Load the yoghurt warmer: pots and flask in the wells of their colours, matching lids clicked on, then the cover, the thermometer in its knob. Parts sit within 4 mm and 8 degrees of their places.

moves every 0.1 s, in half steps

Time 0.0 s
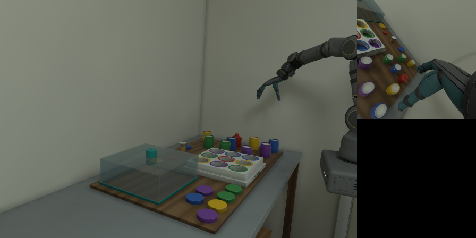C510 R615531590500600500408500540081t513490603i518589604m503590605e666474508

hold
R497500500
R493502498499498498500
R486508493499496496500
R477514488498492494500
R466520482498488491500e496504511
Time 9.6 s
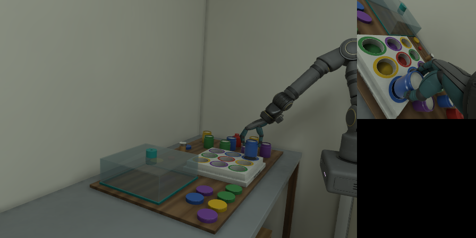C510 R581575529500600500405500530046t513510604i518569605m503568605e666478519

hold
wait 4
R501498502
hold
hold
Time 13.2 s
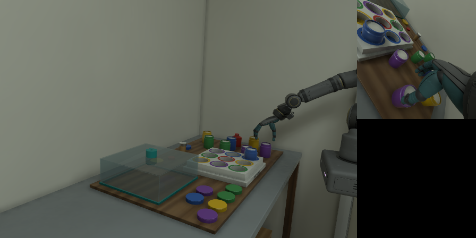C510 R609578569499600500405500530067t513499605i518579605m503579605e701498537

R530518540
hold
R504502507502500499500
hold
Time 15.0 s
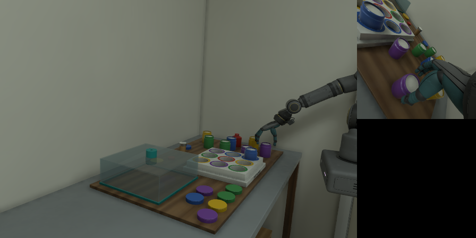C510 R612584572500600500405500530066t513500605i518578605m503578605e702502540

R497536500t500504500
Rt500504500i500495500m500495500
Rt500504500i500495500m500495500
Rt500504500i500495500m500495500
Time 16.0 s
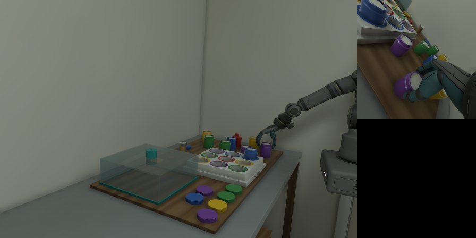C510 R612589572500600500405500530048t513508605i518568605m503568606e700502541

R498496501
R497480500t501522497i499486498m501491498
R495458497m500491498e516498488
R484424485
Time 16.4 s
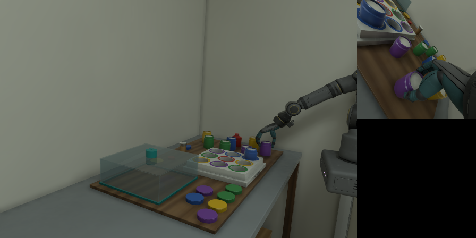C510 R611586572500600500405500530047t513509605i518568605m503568605e700502540

R469400471t502521497
R448394450
R430402431
R414424413
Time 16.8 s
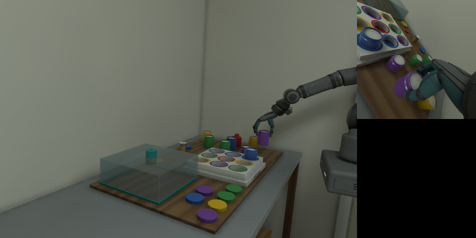C510 R604570565500600501405500530047t513508605i518567605m503568605e699496536

R403444404e422442478
R398464398
R394476396
R394484396
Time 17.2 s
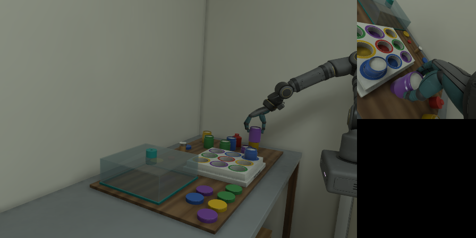C510 R590565551500600500405500530047t513508605i518567605m503568605e686487532

R392488395
R392490395e391470463
R392490395e393482469
R392492395e395496474
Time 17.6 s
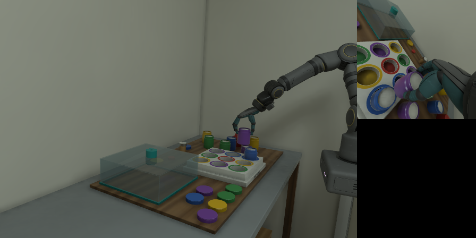C510 R571564534500600500405500530047t513508605i518567605m503568605e669481527

R392494395e397506479
R392500395e395518483
R394506394e393528487
R398524398e389540488
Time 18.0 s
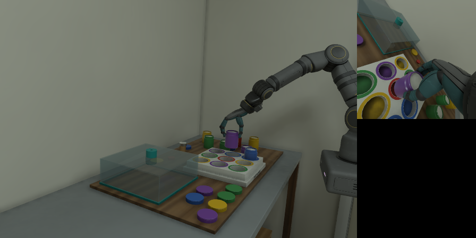C510 R555564518500600500405500530047t513508605i518567605m503568605e653483524

R407540406e390548487
R430554429
R454558453
R477548477
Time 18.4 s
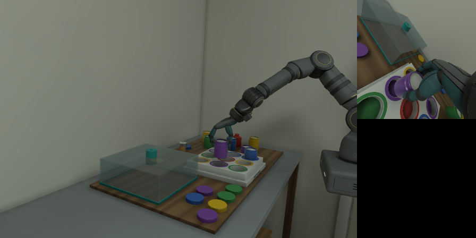C510 R544572507500600500405500530047t513508605i518567605m503568605e638490523

R491532489t500522497m501492499
R497518497
hold
hold
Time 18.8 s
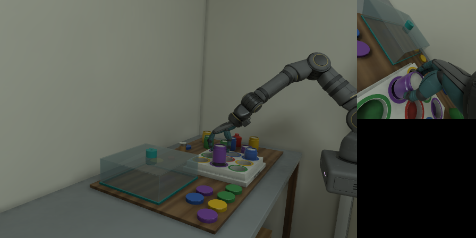C510 R543575506500600500405500530047t513509605i518567605m503568606e635492522

hold
hold
hold
R501498502
hold
R504498502
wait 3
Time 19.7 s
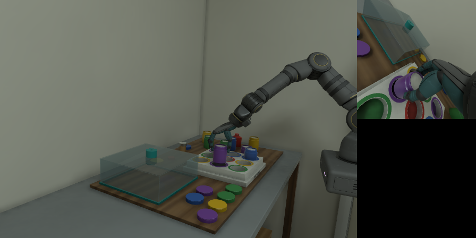C510 R543575506500600500405500530047t513509605i518567605m503568606e636492522

hold
R500506503
R500514503
R498526501
R498532501
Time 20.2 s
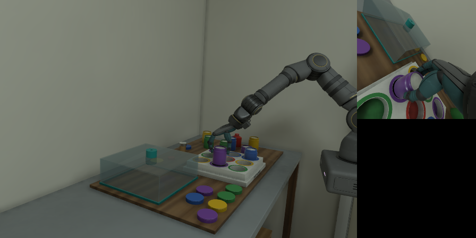C510 R543577507500600500405500530047t513509605i518567605m503568606e635492523

R500536500
R501536502
R501526502
R501518502t501516498i500490499m500494499
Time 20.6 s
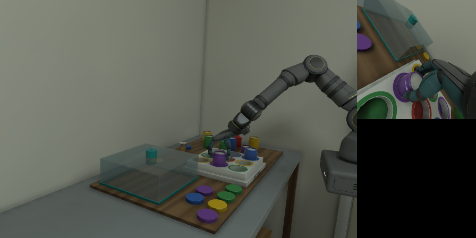C510 R543583506500600500405500530047t513508605i518567605m503568606e633494522

R501512502t500506500i500496500m500498500
Rt500499500i500501500m500501500
R500504500t500499500i500501500m500501500
R501498502t500498500i500502500m500502500
R501478502t500498500i500502500m500502500
